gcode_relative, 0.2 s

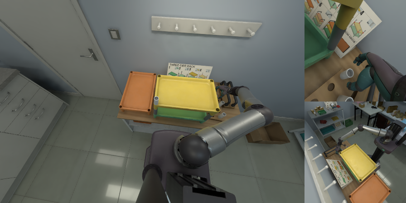R 625 -384 132, 0 0 -100, 95 30 0, 66, tips 15 7 124, 24 87 126, 7 87 125, -10 40 66, -21 39 59. Base. Camera 8 160 958, 48 7 -88, 14 -99 0

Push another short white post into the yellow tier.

G91 G1 X0.3 Y1.0 Z0.4 A0.0 B0.0 C0.0 S66.2
